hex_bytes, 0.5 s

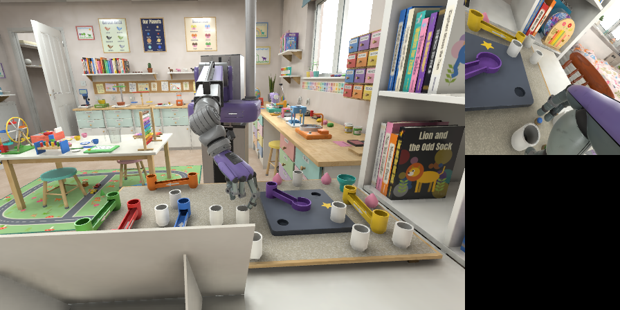R 19 307 572, 0 100 0, 76 0 -65, 50, tips 15 15 122, 24 80 123, 6 80 123, -8 31 78, -18 32 70. Base. Camera 415, -1 30 95, 100 2 0

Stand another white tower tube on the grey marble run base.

7FC80286A800800800770800800800800800800800800800800800800800800800800800800
